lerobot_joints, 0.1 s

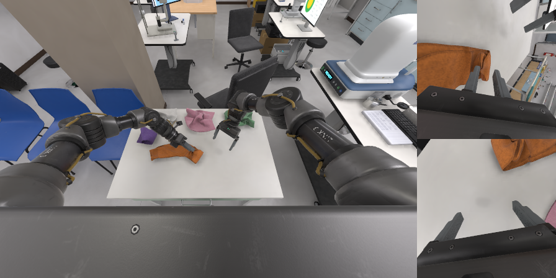R joints 74 1 -127 41 -52 45 1, 535 -84 855, -38 33 -86, 64 77 1, 108. L joints 61 26 -94 69 -50 25 96, 489 99 861, -25 -67 -70, -46 -55 69, 29. Torso joints 872. Base. Camera 120 0 1553, 53 0 -85, 0 -100 0
{"right_j1.pos": 74.5, "right_j2.pos": 0.9, "right_j3.pos": -126.9, "right_j4.pos": 41.4, "right_j5.pos": -51.7, "right_j6.pos": 45.3, "right_j7.pos": 1.2, "right_grip.pos": 99, "left_j1.pos": 60.9, "left_j2.pos": 26.4, "left_j3.pos": -93.6, "left_j4.pos": 68.5, "left_j5.pos": -49.8, "left_j6.pos": 25.4, "left_j7.pos": 95.7, "left_grip.pos": 27, "t1.pos": 871.8, "forward.pos": 0.0, "left.pos": 0.0, "turn_left.pos": 0.0}

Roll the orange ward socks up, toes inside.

{"right_j1.pos": 74.5, "right_j2.pos": 1.0, "right_j3.pos": -126.8, "right_j4.pos": 41.6, "right_j5.pos": -51.7, "right_j6.pos": 45.1, "right_j7.pos": 1.2, "right_grip.pos": 99, "left_j1.pos": 61.7, "left_j2.pos": 27.6, "left_j3.pos": -92.9, "left_j4.pos": 74.8, "left_j5.pos": -49.8, "left_j6.pos": 17.6, "left_j7.pos": 98.6, "left_grip.pos": 31, "t1.pos": 871.8, "forward.pos": 0.1, "left.pos": 0.0, "turn_left.pos": 0.0}
